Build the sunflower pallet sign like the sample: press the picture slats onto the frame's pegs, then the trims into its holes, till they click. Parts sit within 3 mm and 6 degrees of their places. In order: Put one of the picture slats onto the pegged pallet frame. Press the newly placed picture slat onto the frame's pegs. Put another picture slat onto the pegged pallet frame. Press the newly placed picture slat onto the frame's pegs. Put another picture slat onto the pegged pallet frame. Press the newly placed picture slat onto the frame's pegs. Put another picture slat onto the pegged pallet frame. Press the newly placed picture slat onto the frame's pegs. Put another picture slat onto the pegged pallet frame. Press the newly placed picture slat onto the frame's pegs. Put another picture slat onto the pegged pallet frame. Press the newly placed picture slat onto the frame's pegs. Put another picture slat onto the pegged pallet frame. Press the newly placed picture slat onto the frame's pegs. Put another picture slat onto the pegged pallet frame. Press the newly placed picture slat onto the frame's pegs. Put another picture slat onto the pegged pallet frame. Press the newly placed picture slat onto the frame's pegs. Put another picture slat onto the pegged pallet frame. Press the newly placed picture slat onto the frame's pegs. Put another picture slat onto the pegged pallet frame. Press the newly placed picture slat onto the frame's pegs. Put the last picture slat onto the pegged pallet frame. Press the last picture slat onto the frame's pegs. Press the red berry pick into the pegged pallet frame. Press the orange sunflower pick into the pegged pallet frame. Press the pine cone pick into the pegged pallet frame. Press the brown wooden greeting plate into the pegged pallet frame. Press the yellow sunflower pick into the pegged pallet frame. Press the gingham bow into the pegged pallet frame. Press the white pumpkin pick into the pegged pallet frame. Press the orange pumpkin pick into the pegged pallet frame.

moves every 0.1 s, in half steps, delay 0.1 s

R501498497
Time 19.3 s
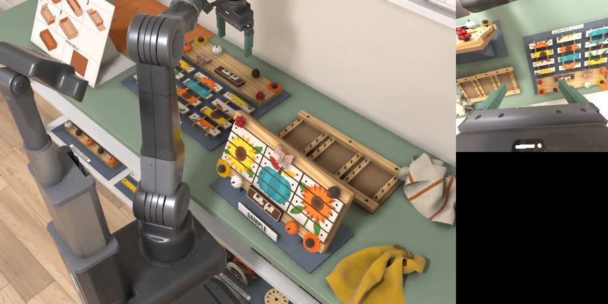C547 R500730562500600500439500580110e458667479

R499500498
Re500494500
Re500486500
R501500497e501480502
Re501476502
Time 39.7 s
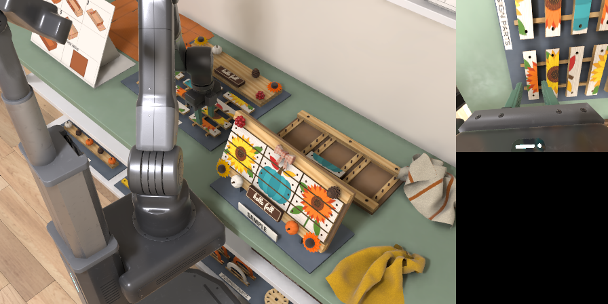C547 R475799559501600500573499569039e456657523

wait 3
R503500498
hold
R501498497
R499498498
R499502498
R501520497
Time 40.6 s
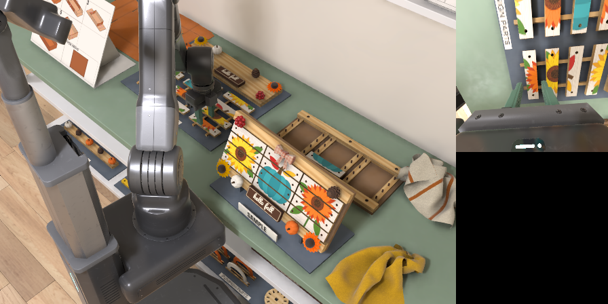C547 R476799559501600500573499569039e456657523

R501536497
R502534499
R502522499500500500500
hold
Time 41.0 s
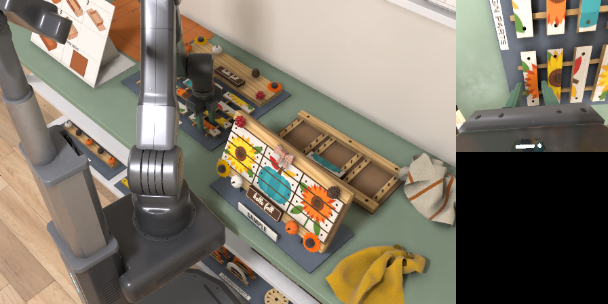C547 R476806559501600500573500569039e457662529

hold
R501498497500500500461
hold
hold
hold
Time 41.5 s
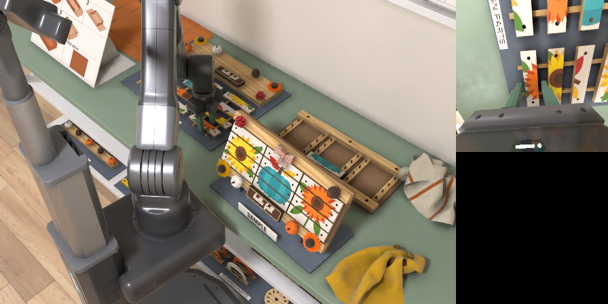C547 R476806559501600500573500569038e457662529

hold
hold
R499496498
R499480498
R499462498
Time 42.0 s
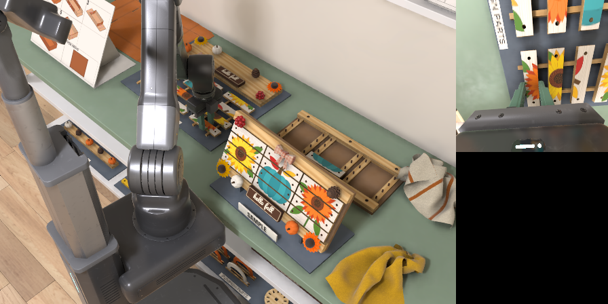C547 R476806559501600499573500569027e457661528

R501458497
R501464497
R501480497
R499492498
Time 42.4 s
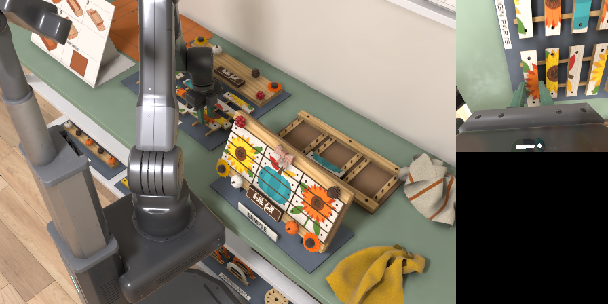C547 R476798559501600500573500569027e456656522

hold
hold
R519486492
R539474486
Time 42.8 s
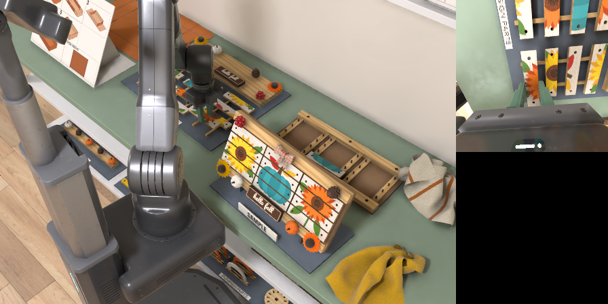C547 R476797559501600499573500569027e457656521

R566472477
R589480471
R604490468
R607496469
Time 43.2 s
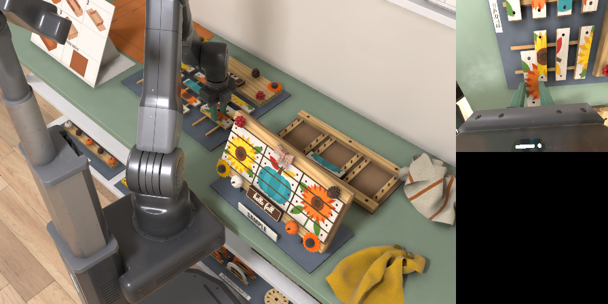C547 R492792554500600500573500569027e468653516

R606498464499498498500
R607498459
R606498453
R601498449
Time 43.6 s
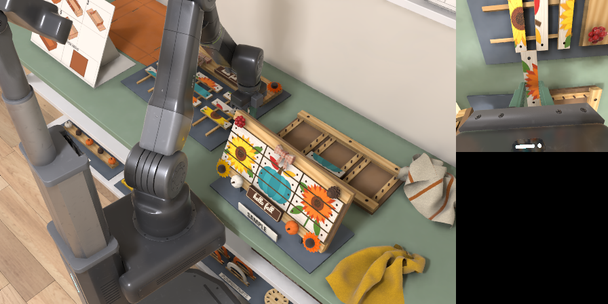C547 R515792546500600499572500569027e482655512

R598500445
R598500441
R595498438500498500500
R593498437
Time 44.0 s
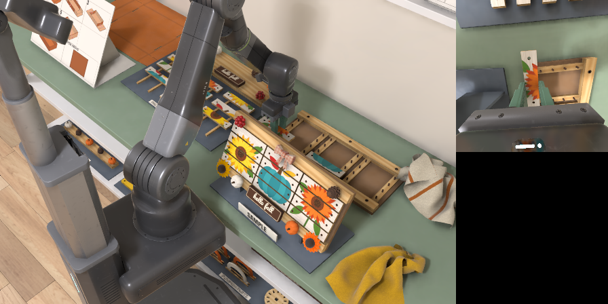C547 R537792535500600500572500570027e495657506

R592498435
R590498434
R590500434499498498500
R592500435
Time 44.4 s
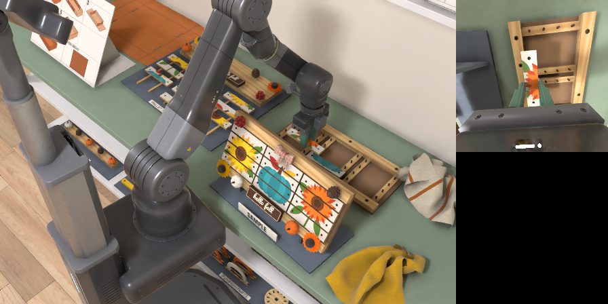C547 R558792521500600500571500570027e507660499

R592498435
R592498435
R592502435
R588506438
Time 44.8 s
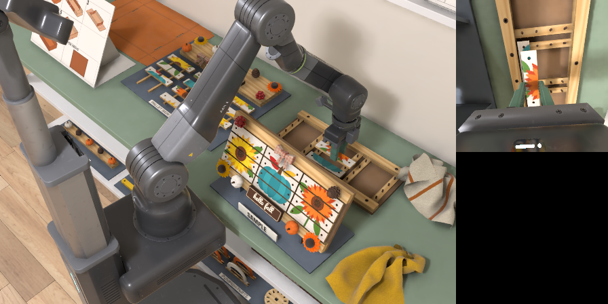C547 R578792507500600500571500571027e519666492

R571510447499498498500
R553514461
R539520471
R527522479
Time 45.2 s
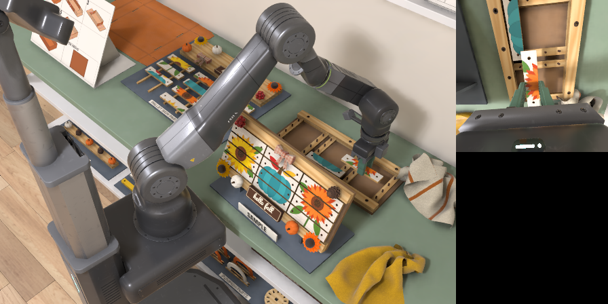C547 R593795497500600499570500571027e528672487

R517520489
R507516496
R502510499
R497506499
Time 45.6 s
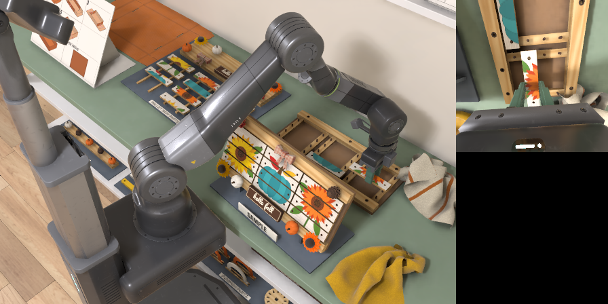C547 R597800495500600499570500571027e531675487

hold
hold
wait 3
R497498502
hold
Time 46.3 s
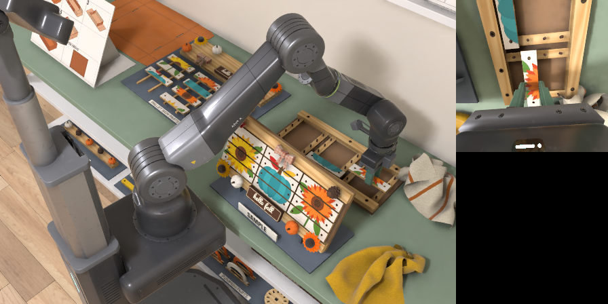C547 R596800495501600499570500571027e531676487

hold
R497498499
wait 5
R497506499
R497512499
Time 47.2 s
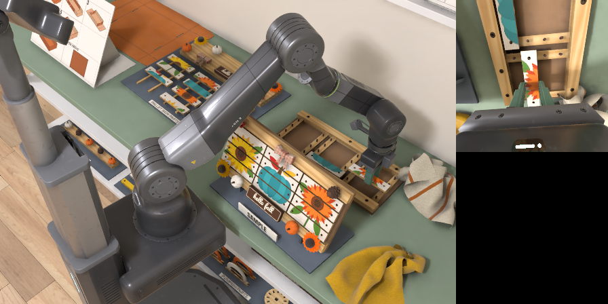C547 R596801495501600499570500571027e531676488

R497514499
R497510499
hold
hold
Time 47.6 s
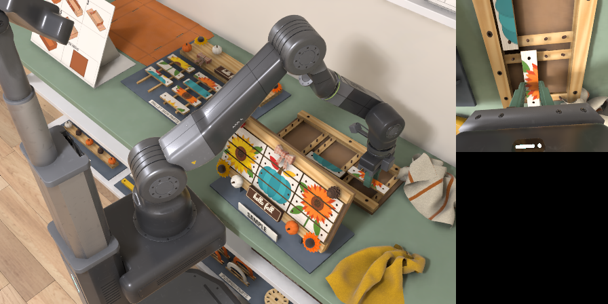C547 R596803495501600499570500571027e532677488

hold
R500498500500500500510
R500498500500500500507
hold
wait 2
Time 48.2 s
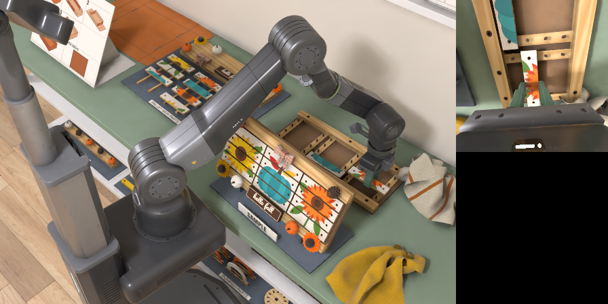C547 R596803495500600499570500571034e532677488

hold
R496494501
R494488502
R496486501502500499480
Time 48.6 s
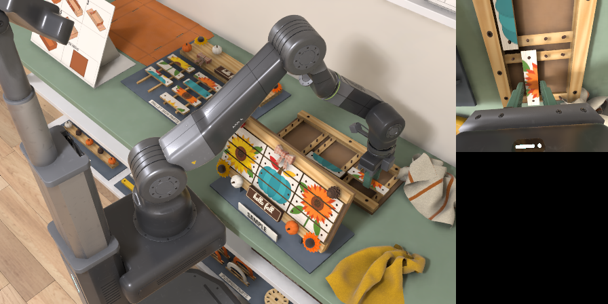C547 R596802495500600499570500571034e532677488

R498490501
hold
hold
R497504499
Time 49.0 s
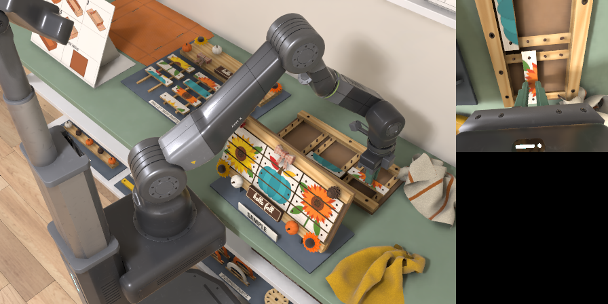C547 R596801495501600500570500571014e531676487

R497510499
R497516499
R497518499
R497518499
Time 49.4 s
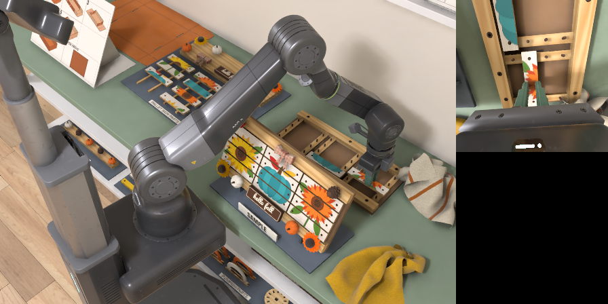C547 R596803495501600500570499571014e532677488

R497526499
R497528499
hold
hold
R497512499
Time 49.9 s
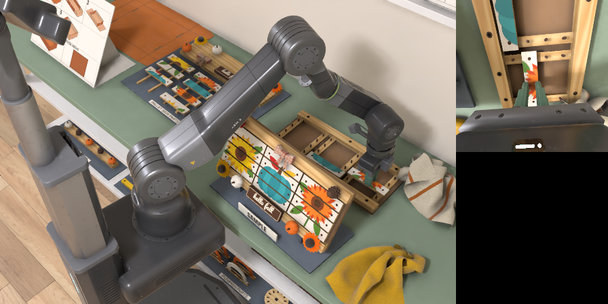C547 R596804495501600500570499572014e533678488

R497496499
R496476501
R492456503499500498526
R482450510
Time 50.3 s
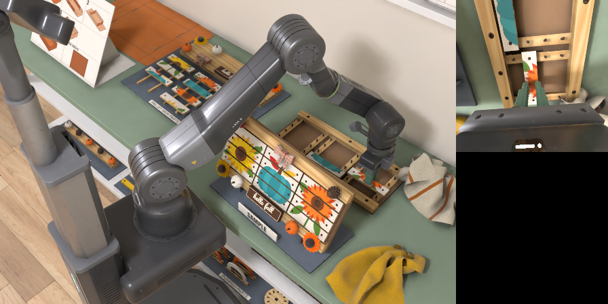C547 R595799495501600500570500571014e530674487

R469460519500500500500
R449470532
R431478544500502500500
R418486553
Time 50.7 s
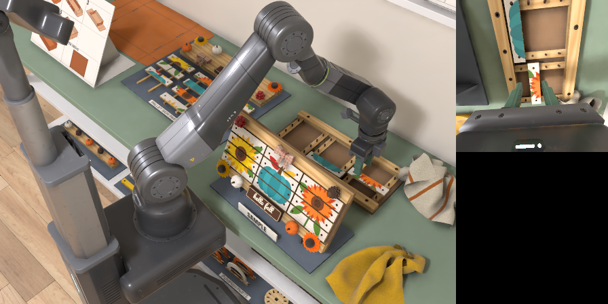C547 R585793502501600500570500571040e522667490

R411494558
R408498560
R408498560
R410498559
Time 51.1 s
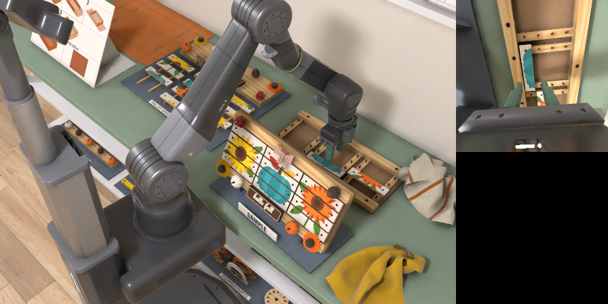C547 R566792515501600499571500571040e510661497

R410498559501502502500
R410500559
R408500557
R408500557
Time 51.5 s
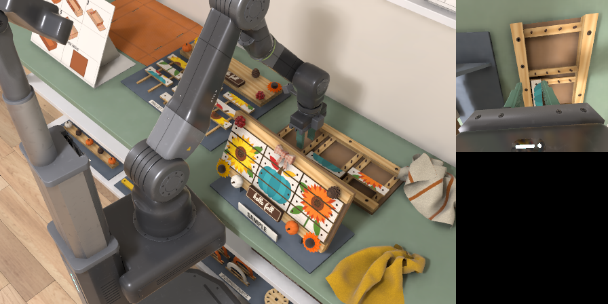C547 R546792527501600499571500570040e499657504

R410498559
R410498559
R410500559500502500500
R408500557
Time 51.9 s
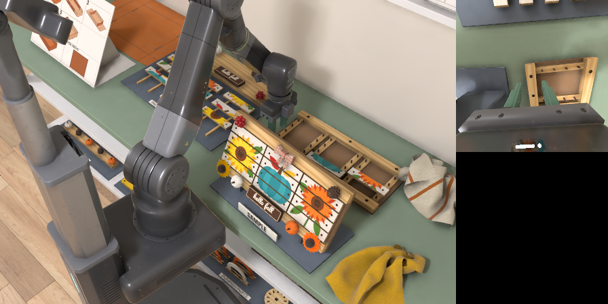C547 R526792540501600499572500570040e487655510

R410498559
R411498558
R410500556
R408502557501502502500
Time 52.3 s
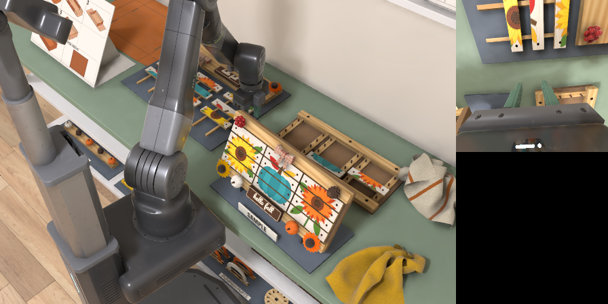C547 R507792553501600499572500569040e474655516

R411504558
R423508550
R438512540
R454518529
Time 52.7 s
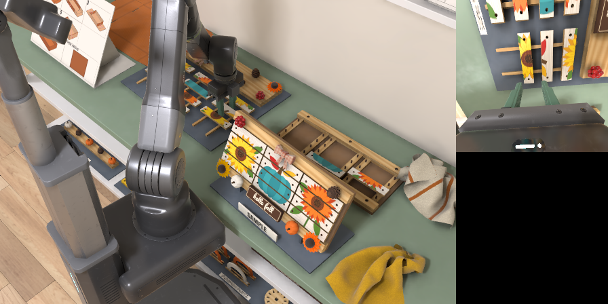C547 R490794564501600499573500569040e464657522

R467520520
R481520511
R491516504
R497510499
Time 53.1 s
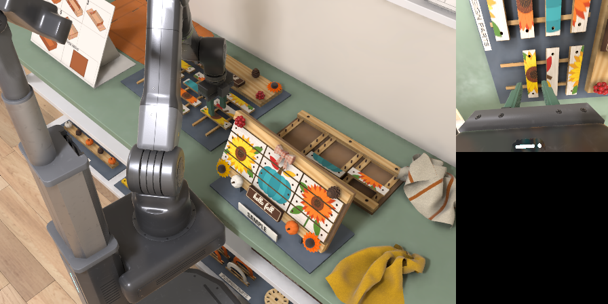C547 R485798568501600499572500569040e462660526

R501504497
hold
R501500497
hold
hold
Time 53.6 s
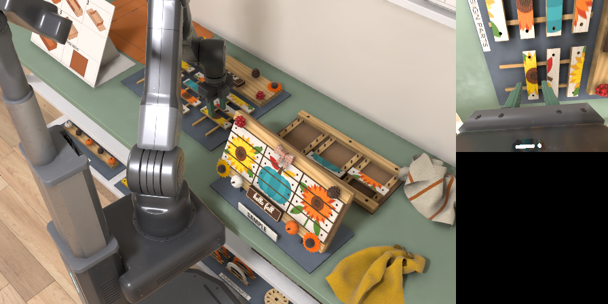C547 R485799568501600499572500569040e462661527

hold
hold
R501498497
R502498496
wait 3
R499520496
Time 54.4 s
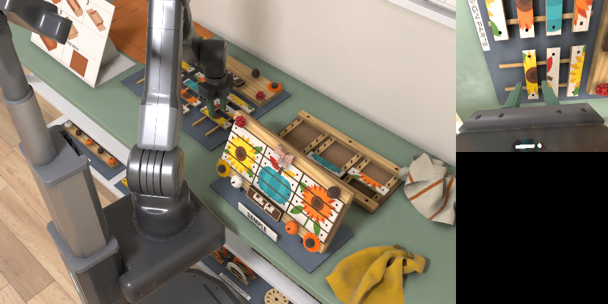C547 R485799567501600499572500569040e462661527

R499538496
R499534498
R499520498
hold
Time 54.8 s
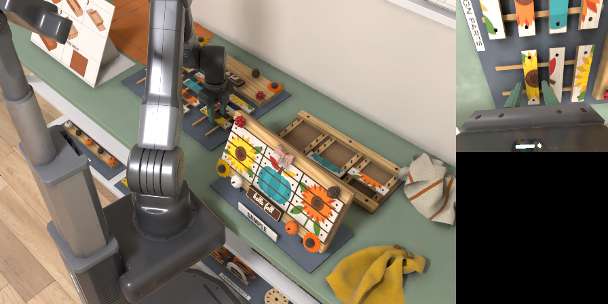C547 R485806567501600499572500569040e463665531

hold
R501498497502500499460
hold
hold
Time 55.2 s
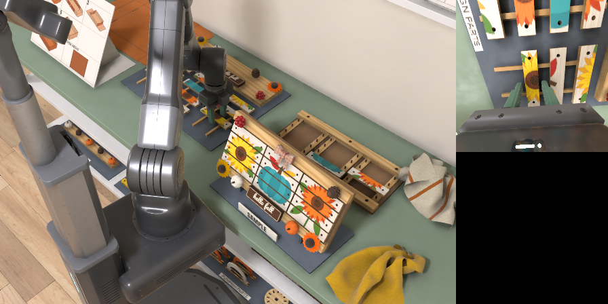C547 R485806567501600500572500569040e463665531

hold
hold
hold
R499496498
R499480498
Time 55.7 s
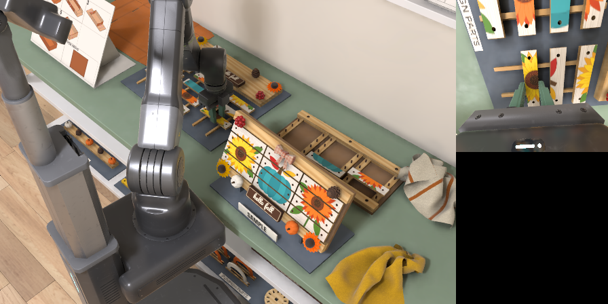C547 R485806567501600500572499569027e463665531

R501462497
R501456497
R501464497
R499480498
